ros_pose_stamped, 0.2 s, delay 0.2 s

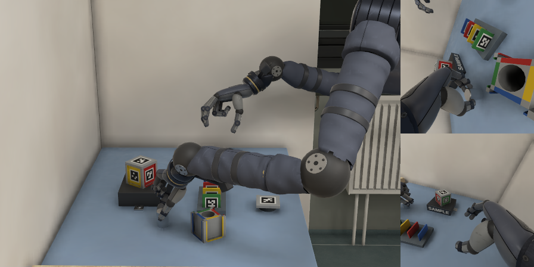R 514 -33 151, 7 49 -87, 95 24 21, 63, tips 15 8 124, 23 86 125, 6 86 125, -10 40 66, -21 39 60. L 529 308 37, 43 15 -89, -34 94 0, 23, tips 15 -27 124, 24 -66 125, 6 -65 125, -9 -40 61, -20 -39 55. Camera -88 1504 718, 37 -86 -34, -92 -39 -1
right_pose: {position: {x: 0.5144, y: -0.0332, z: 0.1509}, orientation: {x: -0.576, y: -0.776, z: -0.224, w: 0.123}}
right_gripper: {position: 0.0630}
right_thumb: {thumb_x: 0.0154, thumb_y: 0.0077, thumb_z: 0.1245}
right_index: {index_x: 0.0232, index_y: 0.0857, index_z: 0.1254}
right_middle: {middle_x: 0.0058, middle_y: 0.0858, middle_z: 0.1251}
right_ring: {ring_x: -0.0101, ring_y: 0.0399, ring_z: 0.0660}
right_little: {little_x: -0.0210, little_y: 0.0388, little_z: 0.0599}
left_pose: {position: {x: 0.5294, y: 0.3077, z: 0.0375}, orientation: {x: -0.169, y: 0.958, z: 0.039, w: 0.230}}
left_gripper: {position: 0.0231}
left_thumb: {thumb_x: 0.0155, thumb_y: -0.0272, thumb_z: 0.1242}
left_index: {index_x: 0.0243, index_y: -0.0656, index_z: 0.1253}
left_middle: {middle_x: 0.0064, middle_y: -0.0650, middle_z: 0.1252}
left_ring: {ring_x: -0.0094, ring_y: -0.0399, ring_z: 0.0608}
left_little: {little_x: -0.0205, little_y: -0.0390, little_z: 0.0546}

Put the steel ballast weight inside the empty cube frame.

right_pose: {position: {x: 0.5144, y: -0.0332, z: 0.1509}, orientation: {x: -0.577, y: -0.776, z: -0.224, w: 0.123}}
right_gripper: {position: 0.0631}
right_thumb: {thumb_x: 0.0155, thumb_y: 0.0078, thumb_z: 0.1245}
right_index: {index_x: 0.0232, index_y: 0.0859, index_z: 0.1255}
right_middle: {middle_x: 0.0057, middle_y: 0.0860, middle_z: 0.1251}
right_ring: {ring_x: -0.0102, ring_y: 0.0399, ring_z: 0.0661}
right_little: {little_x: -0.0206, little_y: 0.0388, little_z: 0.0599}
left_pose: {position: {x: 0.5245, y: 0.3078, z: 0.0638}, orientation: {x: -0.169, y: 0.958, z: 0.039, w: 0.230}}
left_gripper: {position: 0.0082}
left_thumb: {thumb_x: 0.0170, thumb_y: -0.0434, thumb_z: 0.1197}
left_index: {index_x: 0.0229, index_y: -0.0576, index_z: 0.1231}
left_middle: {middle_x: 0.0060, middle_y: -0.0576, middle_z: 0.1226}
left_ring: {ring_x: -0.0094, ring_y: -0.0409, ring_z: 0.0569}
left_little: {little_x: -0.0208, little_y: -0.0400, little_z: 0.0519}
